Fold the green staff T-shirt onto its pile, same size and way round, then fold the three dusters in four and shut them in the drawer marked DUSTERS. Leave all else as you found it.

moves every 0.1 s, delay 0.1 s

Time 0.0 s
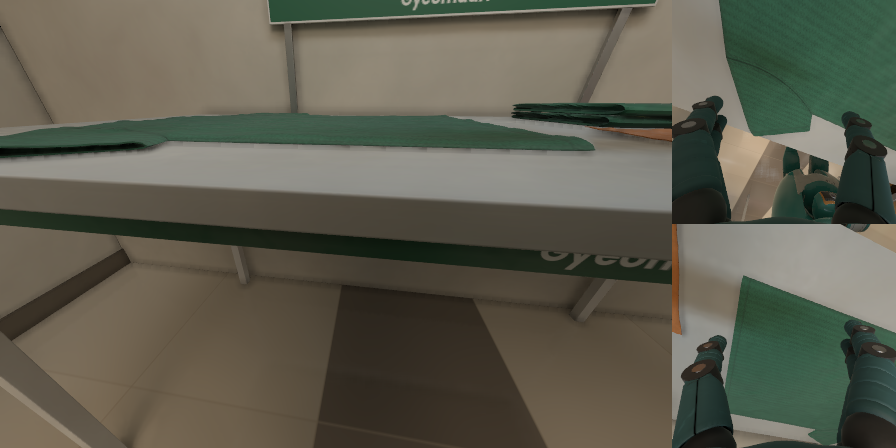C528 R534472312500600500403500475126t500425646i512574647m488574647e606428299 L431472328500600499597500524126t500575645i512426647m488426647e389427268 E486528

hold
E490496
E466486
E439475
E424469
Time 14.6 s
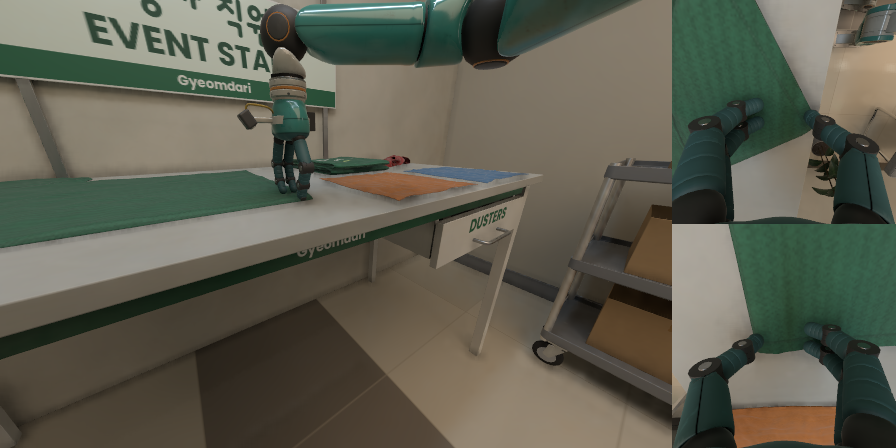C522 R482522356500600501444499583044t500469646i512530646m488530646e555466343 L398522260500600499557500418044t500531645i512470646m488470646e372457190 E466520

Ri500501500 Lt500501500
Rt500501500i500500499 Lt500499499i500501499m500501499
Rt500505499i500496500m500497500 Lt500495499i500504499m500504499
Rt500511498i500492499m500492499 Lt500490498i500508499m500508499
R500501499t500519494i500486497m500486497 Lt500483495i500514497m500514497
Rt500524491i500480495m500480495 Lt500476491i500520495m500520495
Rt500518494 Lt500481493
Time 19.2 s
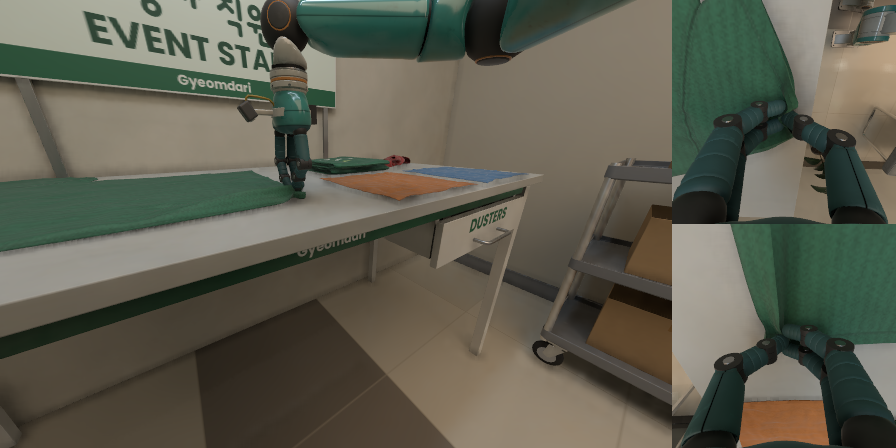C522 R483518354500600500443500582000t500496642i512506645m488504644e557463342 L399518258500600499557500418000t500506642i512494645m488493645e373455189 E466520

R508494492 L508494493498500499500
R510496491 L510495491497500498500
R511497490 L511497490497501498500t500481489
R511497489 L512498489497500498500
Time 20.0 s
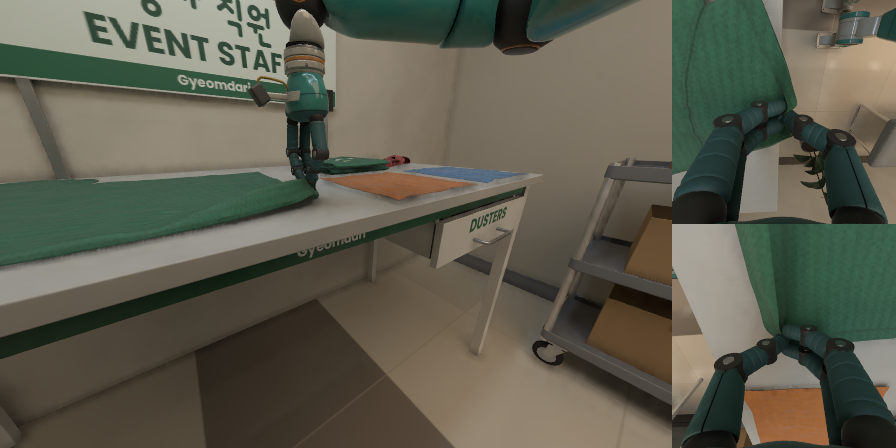C522 R491515347500600500443500582000t500496642i512506645m488504644e565461341 L407515251504600494556493418000t500506642i512494645m488493645e373454187 E466520

hold
hold
hold
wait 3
R503500497 L503500498499500499500
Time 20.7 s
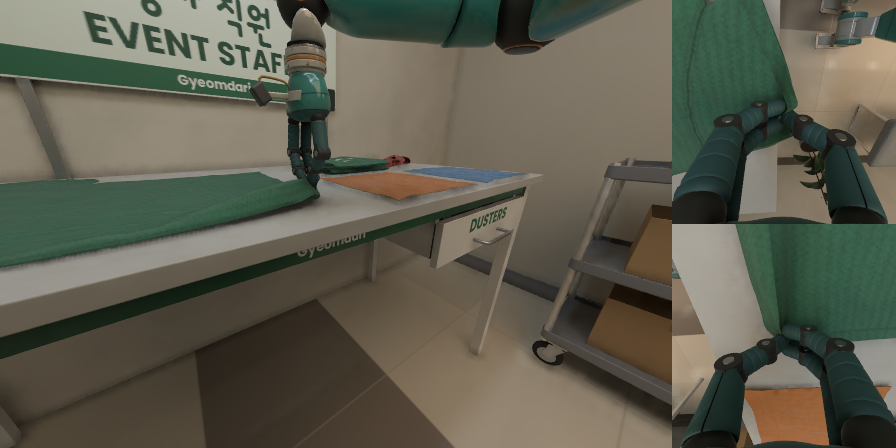C522 R491515347500600500444500583000t500496642i512506645m488504644e565461341 L407515251504600494556493418000t500506642i512494645m488493645e373454187 E466520

R505500495 L506500495498500499500
R509500492 L509499492497500498500
R512500489 L511499489496500497500
R514499487e515492496 L513499487495500496500
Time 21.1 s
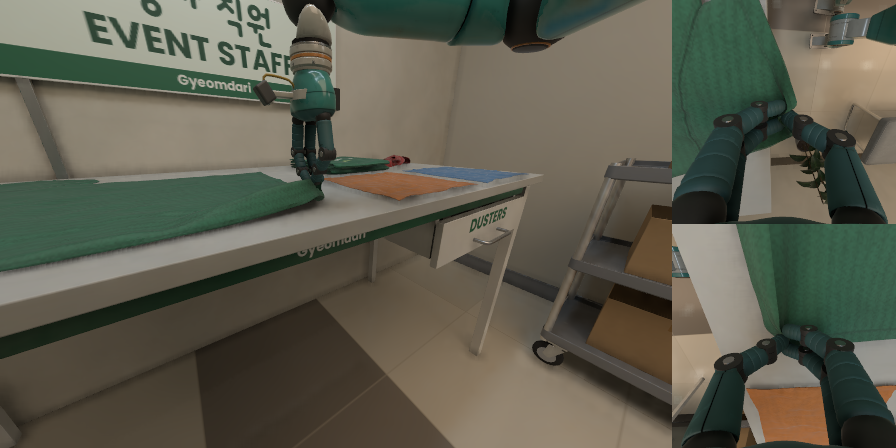C522 R494515344500600500443500582000t500496642i512506645m488504644e569461340 L410515248507599490556488418000t500506642i512494645m488493645e373454187 E466520

R515499485 L515499485494500496500
R516499484 L515499485493500496500
R516500485 L515500485493500496500e500497502
R516499485 L516500485493500496500
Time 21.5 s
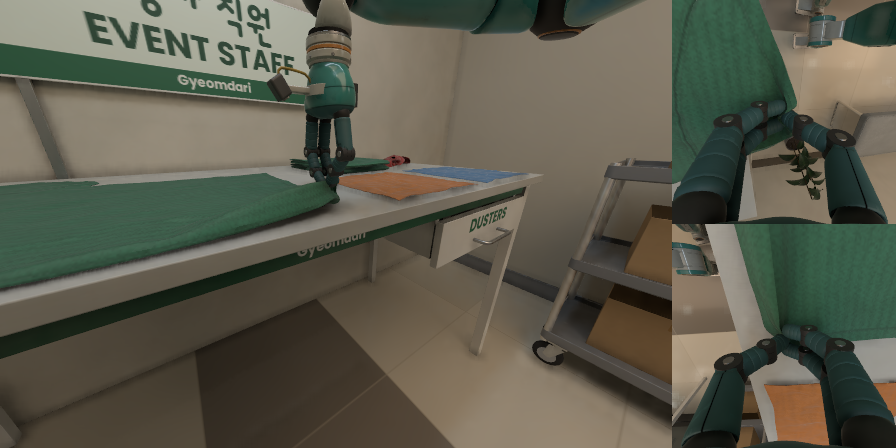C522 R501515337500600500443500583000t500496642i512506645m488504644e576458338 L417514241513597480555476420000t500506642i512494645m488493645e373453188 E466520

R515499485 L516499486494500495500
R515500485 L515499485494500495500
R516500485 L515499485494500496500
R515499486 L514500487494500496500
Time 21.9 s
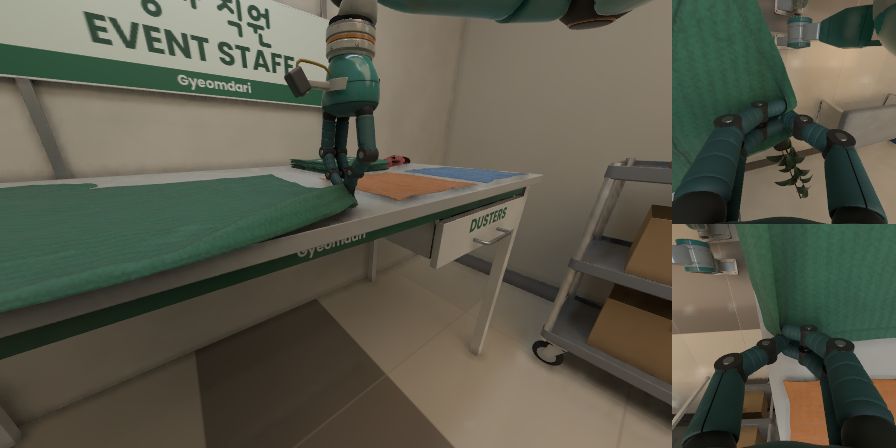C522 R508515330500600500444500583000t500496642i512506645m488504644e582456335 L424514234519594472553466423000t500506642i512494645m488493645e373454188 E466520

R513499488 L512500489495500496500
R509499491 L509500491496500497500
R506500494 L506500494
R503500497 L503500497499500499500
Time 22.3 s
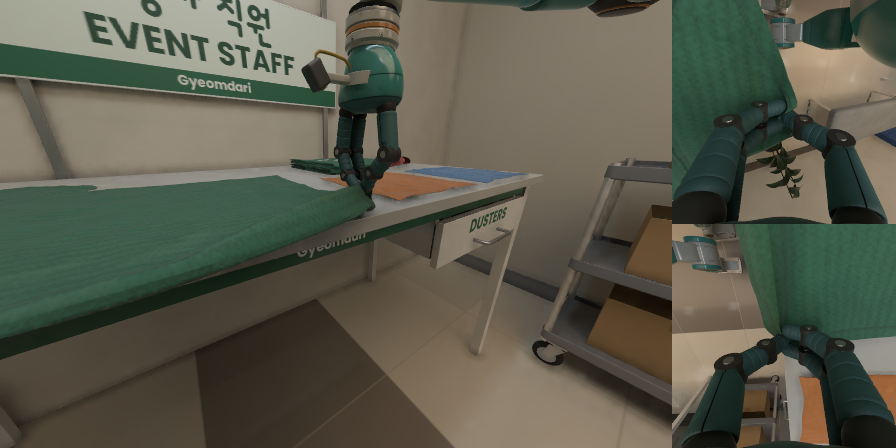C522 R512514326500600500443500582000t500496642i512506645m488504644e587454333 L428514230523591466552460425000t500506642i512494645m488493645e373454189 E466520

hold
L500500500
R500500500
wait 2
L500496501500500501500
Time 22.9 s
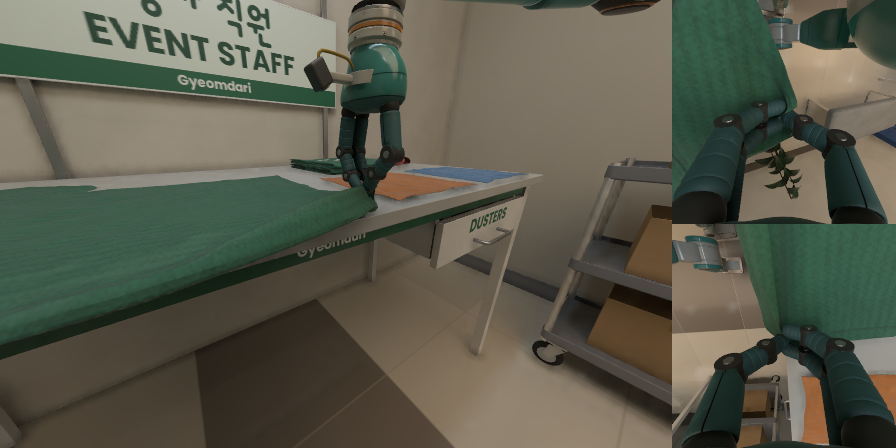C522 R512514326500600500444500583000t500496642i512506645m488504644e587454332 L428514230523591466552459425000t500506642i512494645m488493645e373454189 E466520

R499499501 L499493502501500501500
R499499502499500499500 L498490503502500501500
R499498502 L497488503502500502500
R498498502498500499500 L497486504503500502500
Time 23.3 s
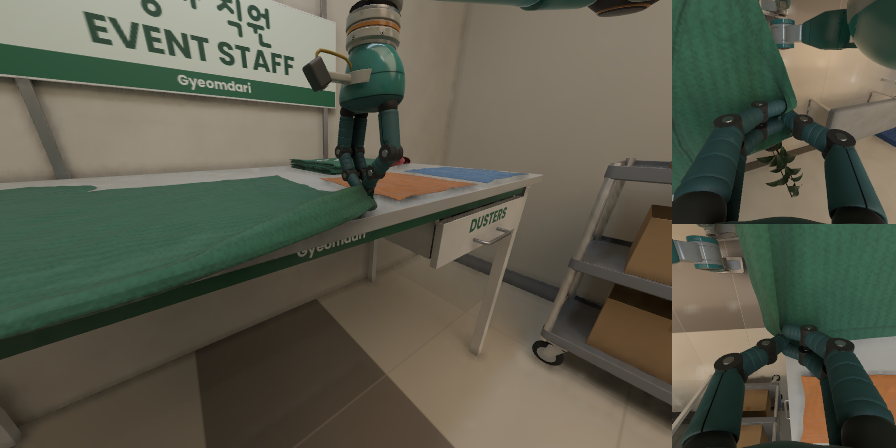C522 R512514327501600499444501583000t500496642i512506645m488504644e586454333 L428510231521592468553462424000t500506642i512494645m488493645e373453189 E466520

R498498503498500499500 L496485506503500502500
R498498504498500499500 L495483508503500502500
R497497504498500499500 L494481509504500503500
R497497504497500498500 L493480510505500503500
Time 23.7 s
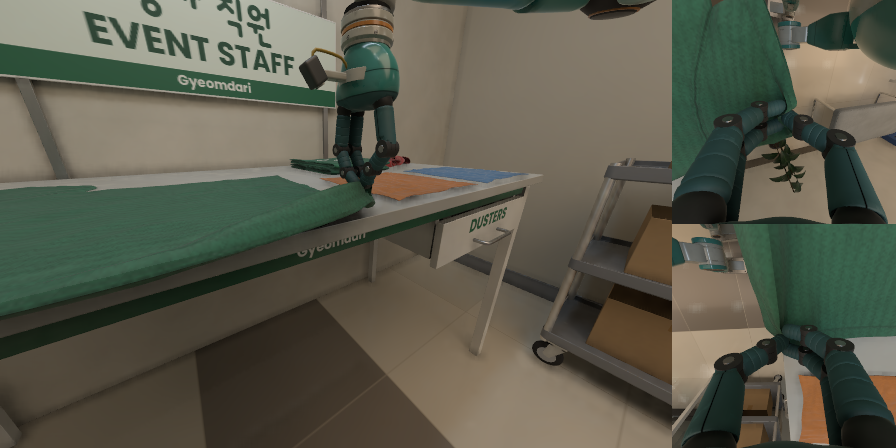C522 R511513328503600496444505582000t500497642i512506645m488504644e584455334 L425502235518595473554468422000t500506642i512494645m488493645e374450188 E466520

R497496505497500498500 L492479512505500504500
R496496506497500498500 L490479515505500504500e502490504
R495496506497500498500 L489478518506500504500e502490505
R496496507497500497500 L487479520506500504500
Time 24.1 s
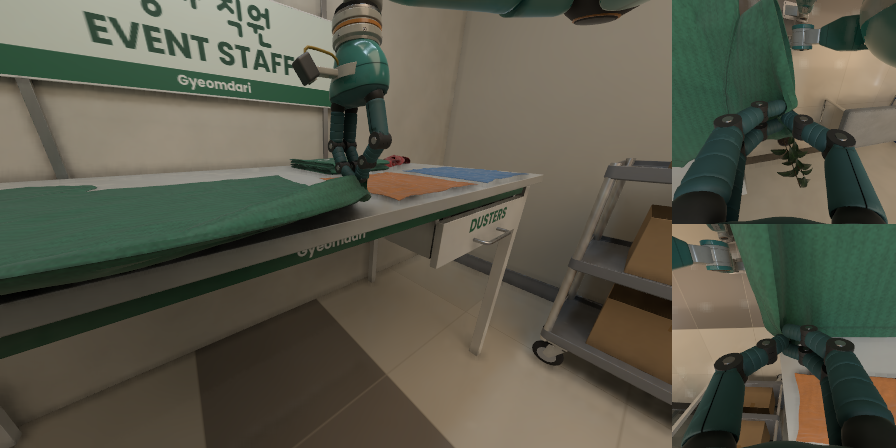C522 R509511330506599491444511582000t500497642i512506645m488504644e581456336 L421493241512597481555478420000t500506642i512494645m488493645e374446190 E466520

R495495507497500497500 L485480522506501504500
R495496507496500498500 L484483523506500504500
R495497507497500498500 L484486524506500504500
R496497507497500498500 L483489525505500504500
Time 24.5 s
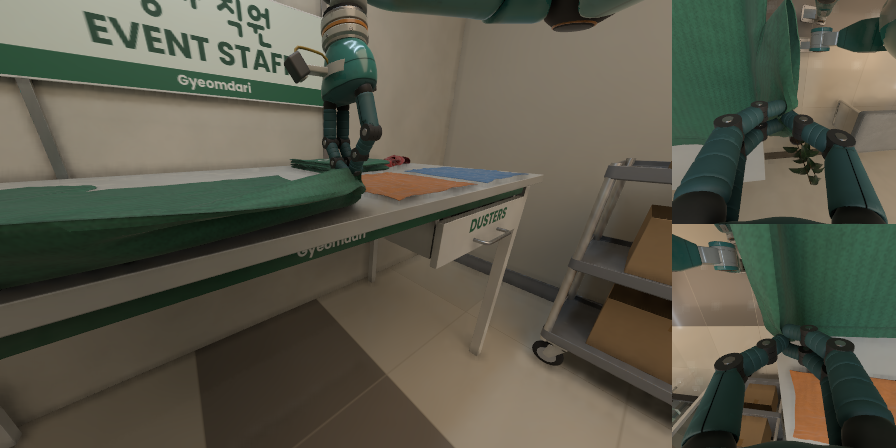C522 R507509333510599486444517581000t500497642i512506645m488504644e576457337 L414486251507599490556488418000t500506642i512494645m488493645e374445194 E466520

R495498507497500498500 L483491526503500503500
R495499508497500498500 L482492526503500502500
R495499508497500497500 L482494527503500502500
R495499508496500497500 L482496527502500502500e501500516
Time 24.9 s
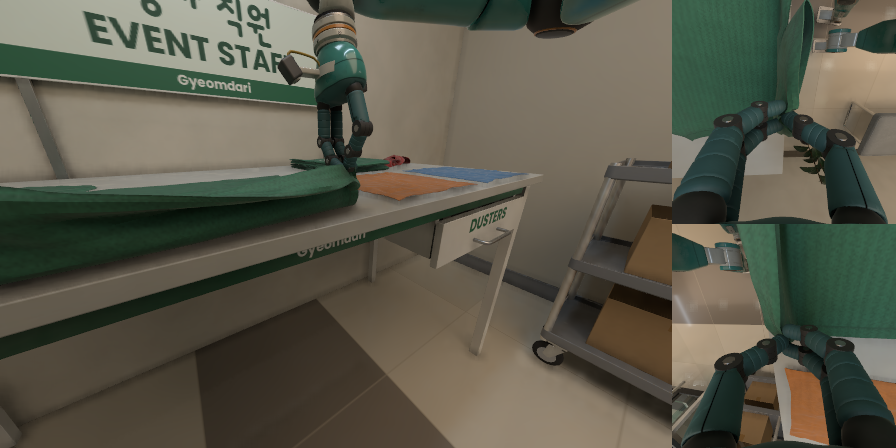C522 R505509336513597481445523580000t500497642i512506645m488504644e572458339 L406482263503600495556494418000t500506642i512494645m488493645e374446202 E466520

R494500508496500498500 L482499527e502498516
R494500508497500498500 L481501527e502500517
R494501508497500498500 L482504527500500500500e503498517
R495502509497500498500 L482507527e504498519
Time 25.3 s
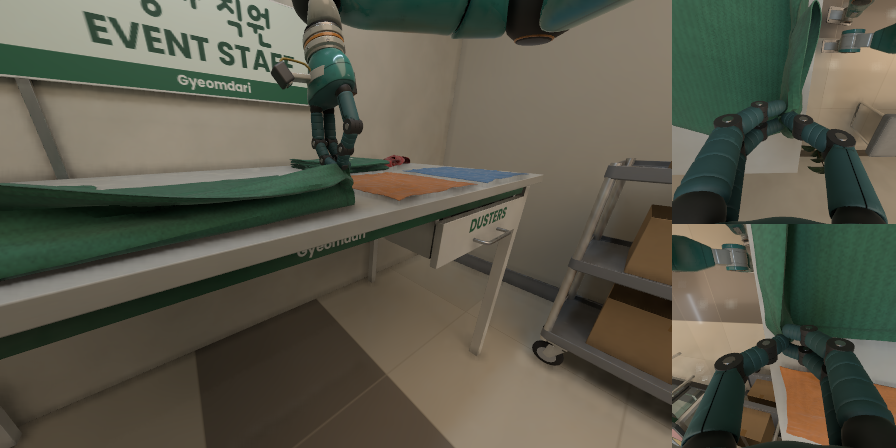C522 R503508340516596476446529579000t500497642i512506645m488504644e567459341 L398483275503600495557494418000t500506642i512494645m488493645e375446209 E466520

R495503508497500498500 L482508527499500500500
R495503508497500498500i500483492e489498502 L482509526499500499500
R494503508497500497500e487497502 L483511525498500499500e505503520
R494504508497500497500e488498501 L483514524498500499500e507498521
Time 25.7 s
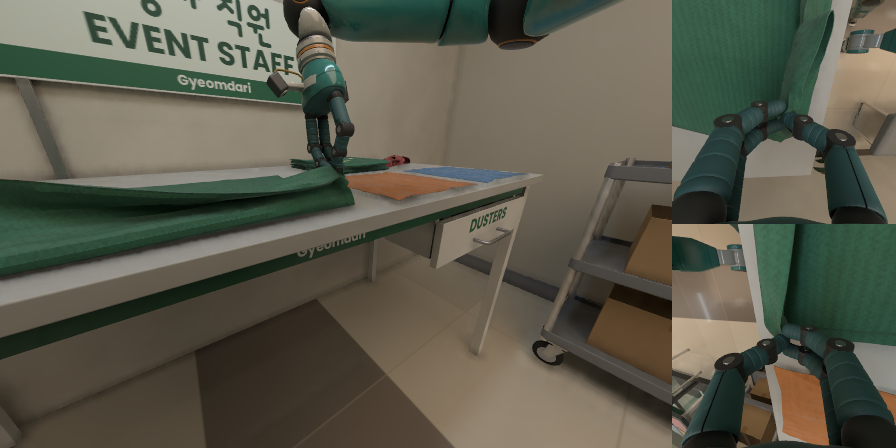C522 R501510343520594471447535578000t500497642i512506645m488504644e561459342 L390487286504600492556491418000t500506642i512494645m488493645e377447219 E466520

R494506508497500498500t500517490e486499502 L484517524498500498500
R495506508497500498500m500486493e489498501 L485519523498500498500
R495506507496500498500e488499501 L485522521498500499500
R495506507497500498500e488501501 L486523519498500499500
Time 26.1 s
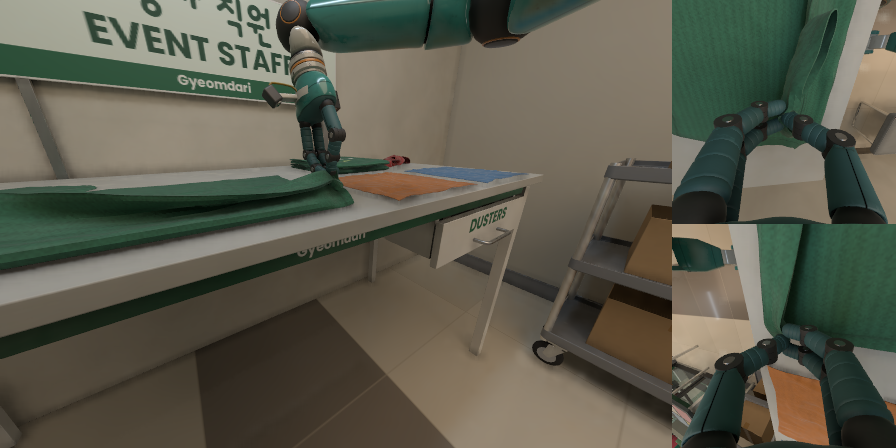C522 R498512347523591466449541576000t500497642i512506645m488504644e556459342 L384495296507599489556486418000t500506642i512494645m488493645e381449229 E466520

R496507507498500498500e488500501 L488523518498500499500
R497507506498500498500 L490524515498500499500
R497506504498500499500 L491524513
R498506503498500499500 L493523510499500500500
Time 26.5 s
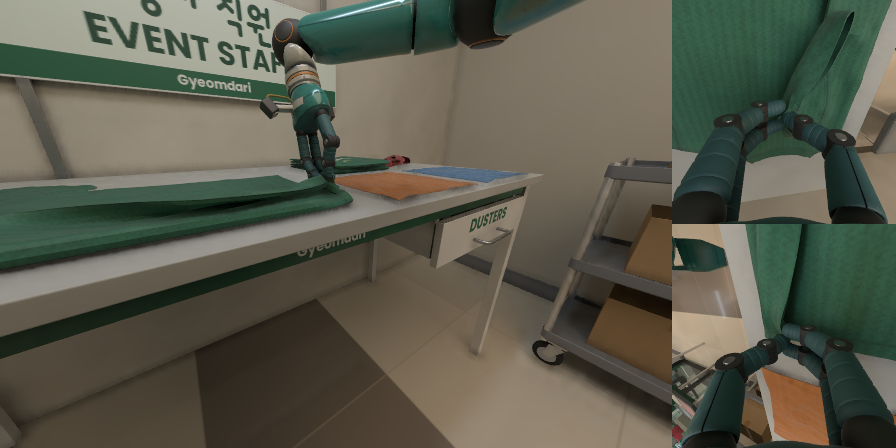C522 R497515349525589463450545574000t500497642i512506645m488504644e551460343 L379505302509599486556483419000t500506642i512494645m488493645e384455237 E466520

R498506503498500499500e494502500 L495521508
R498506503e494498500 L496518506500500500500
R498505503e495496500 L496516505
R499504502 L497515504
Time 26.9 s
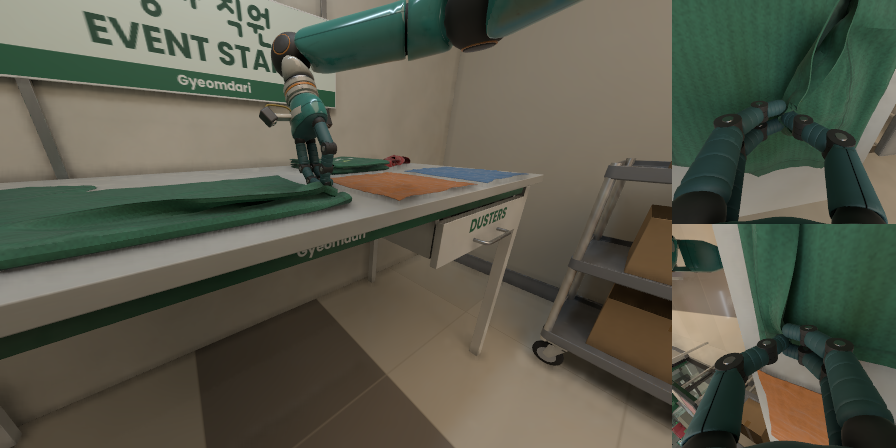C522 R496517350526588461450547573000t500497642i512506645m488504644e549460343 L377514305510598485556482419000t500506642i512494645m488493645e386459241 E466520

R499504501 L498512503
R500504501 L499510501
R500503501 L499508501
hold
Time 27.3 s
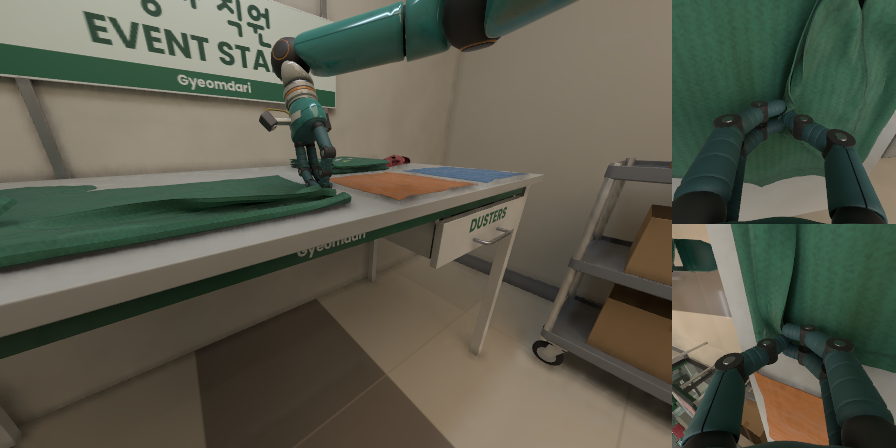C522 R496519351526589462450546573000t500497642i512506645m488504644e549460343 L376518306509598485556482419000t500506642i512494645m488493645e386461242 E466520

hold
L501500500
hold
hold
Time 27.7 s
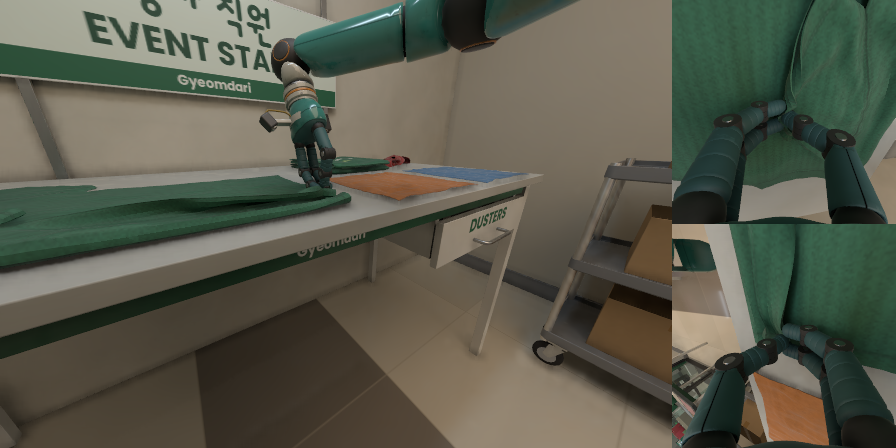C522 R496519351526589462450546573000t500497642i512506645m488504644e549460343 L377518306509598485556482419000t500506642i512494645m488493645e386461242 E466520

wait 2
R500500500501500501500 Lt500482490
R500500500502500501500t500511494i500488494m500490495 L499501500t500487493i500510495m500511495
R500500500503500501500t500499500i500499499m500501500 L499501500501500500500t500499499i500500499m500501499
R499500500504500502500t500490503i500506501m500508502 L500501501t500507503i500494502m500495502
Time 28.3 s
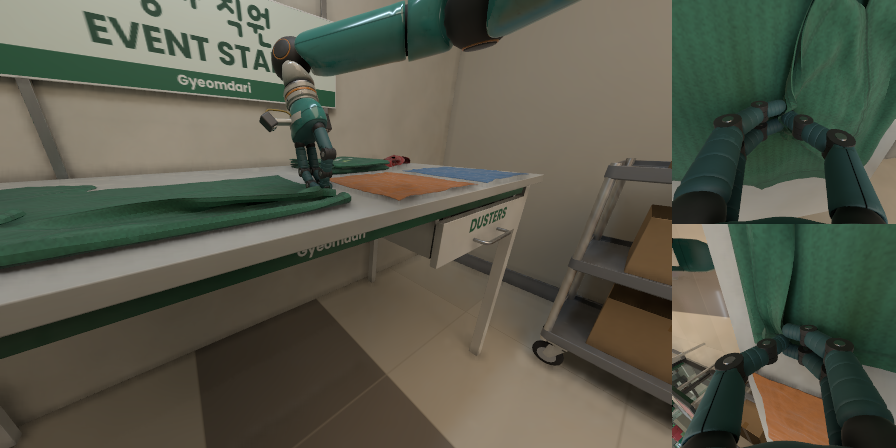C522 R496519351525590464450544574000t500497642i512507645m488504644e550460343 L376519306509599486556483419000t500506642i512494645m488493645e386461241 E466520

R499500501504500503500t500488504i500507501m500510502 L500501501501500501500t500511503i500491502m500492502
R499500502504500504500t500485503i500510501m500512502 L499501502501500501500t500513503i500489502m500490502
R499500503505500504500t500493502i500506501m500506501 L498501502501500501500t500507502i500494501m500494501
R499500503505500503500t500494500i500507500m500507500 L499500503501500501500t500506500i500494500m500494500
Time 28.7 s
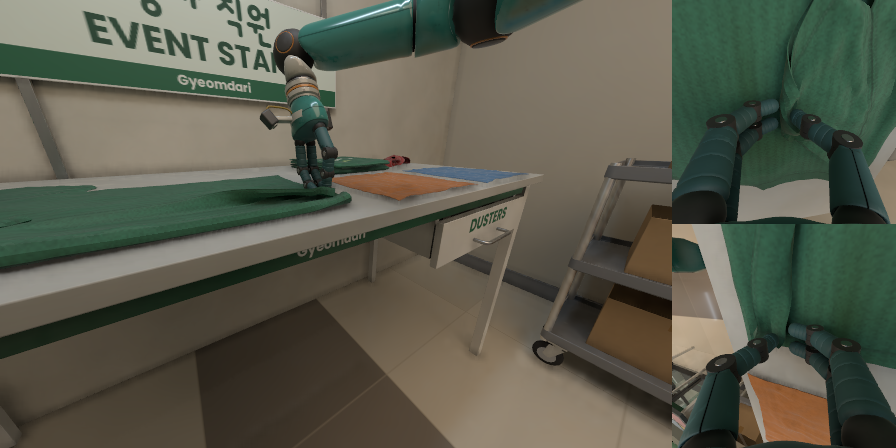C522 R495519352520593470448536577016t500482646i512516647m488516647e553459342 L376519307508599487556485419017t500518646i512484647m488484647e386461241 E466520

R497500503506500504500i500504500m500504500 L499500503502500501500
R497500503506500504500t500494500i500506500m500506500 L498500503t500505500i500494500m500494500
R497500504505500504500t500496500i500504500m500503500 L497500503501500501500t500503500i500497500m500497500
R496500506505500504500t500495500i500505500m500504500 L497500504502500502500t500504500i500495500m500495500
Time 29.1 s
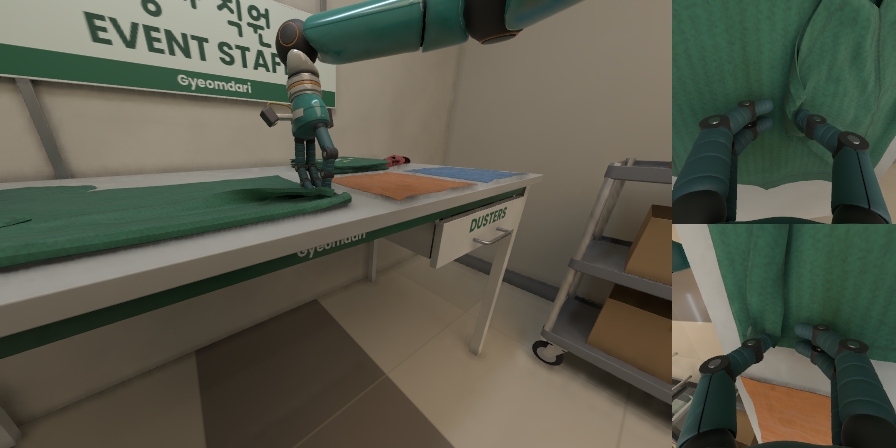C522 R494519353515596478446527580027t500477646i512521647m488521647e556458342 L375519308507599489556487418027t500522646i512479647m488479647e386461242 E466520

R495500507506500504500m500504500 L496500506503500502500t500503500
R494499510507500504500t500497500i500503500m500504500 L494500508504500502500t500504500i500496500m500496500
R492499512507500504500t500497500i500503500m500504500 L494499509504500502500t500504500i500497500m500497500
R491500513506500504500i500503500 L494499510504500503500i500497500m500497500
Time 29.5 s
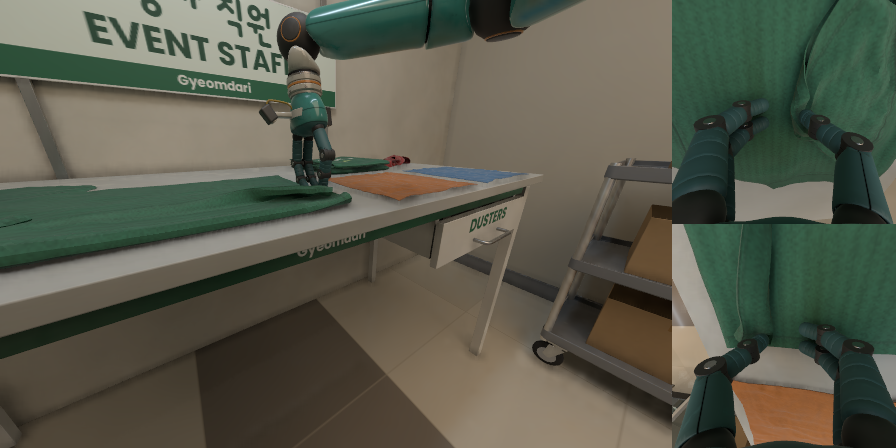C522 R490519358508599488444514582036t500473646i512526647m488526647e557457342 L372519312503600495557494418036t500527646i512474647m488474647e386461242 E466520

R492500513506500504500t500497500i500503500m500503500 L494499509504500503500t500503500i500497500m500497500
R493499511506500504500 L494498508503500502500
R494498509505500504500t500498500i500502500m500502500e501495500 L495497507503500502500t500502500i500498500m500498500
R495495507504500503500 L497495505
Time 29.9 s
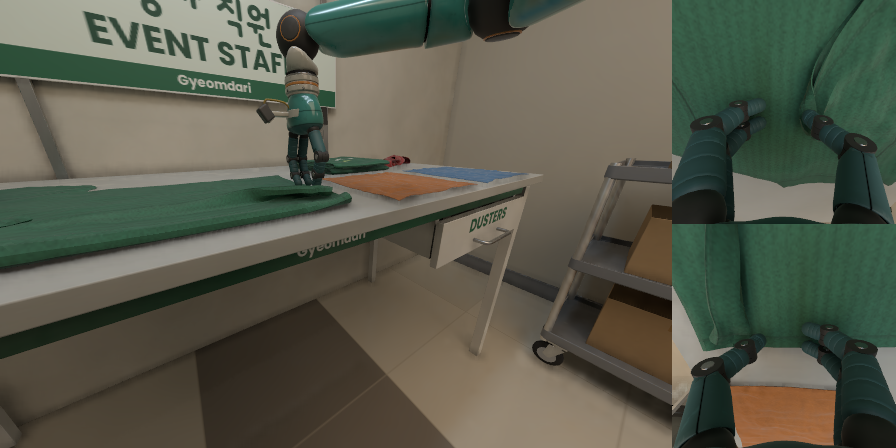C522 R487519363503600495444506583040t500471646i512528647m488528647e557457342 L370518315500600499557499418041t500529646i512472647m488472647e387461243 E466520

R497492506503500502500t500498500i500502500m500502500 L497493504t500501500i500498500m500498500
R497490504502500501500m500501500 L498491504t500501500
R498489503502500501500m500501500 L499490503t500501500
R498489502i500501500 L498490502
